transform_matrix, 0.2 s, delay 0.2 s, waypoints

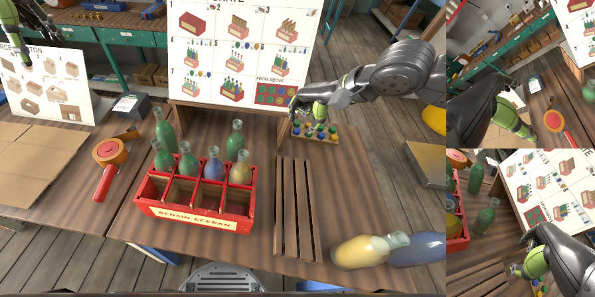R 458 -202 252, 1 1 -100, 83 55 1, 25, tips 15 19 124, 15 75 126, 6 43 75, -10 41 66, -21 39 60. L 522 387 416, 0 0 -100, -100 -1 0, 96, tips 15 12 123, 21 -106 124, 4 -106 125, -13 -107 122, -28 -104 102. Base. Head 0 52. Camera 98 1 601, 62 0 -78, 0 -100 0
right matrix: -0.552 0.834 0.011 0.458 0.834 0.552 0.005 -0.202 -0.002 0.012 -1.000 0.252; gripper: 0.025; thumb: 0.015 0.019 0.124; index: 0.015 0.075 0.126; middle: 0.006 0.043 0.075; ring: -0.010 0.041 0.066; little: -0.021 0.039 0.060
left matrix: 0.006 -1.000 -0.004 0.522 -1.000 -0.006 -0.005 0.387 0.005 0.004 -1.000 0.416; gripper: 0.096; thumb: 0.015 0.012 0.123; index: 0.021 -0.106 0.124; middle: 0.004 -0.106 0.125; ring: -0.013 -0.107 0.122; little: -0.028 -0.104 0.102
base: 0.000 0.000 0.000
head: 0.001 0.901

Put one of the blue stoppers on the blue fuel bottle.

right matrix: -0.534 0.845 0.009 0.498 0.845 0.534 -0.002 -0.292 -0.006 0.006 -1.000 0.242; gripper: 0.024; thumb: 0.016 0.019 0.125
left matrix: 0.000 -1.000 -0.001 0.522 -1.000 0.000 -0.001 0.388 0.001 0.001 -1.000 0.415
base: 0.000 0.000 -0.001
head: -0.001 0.899
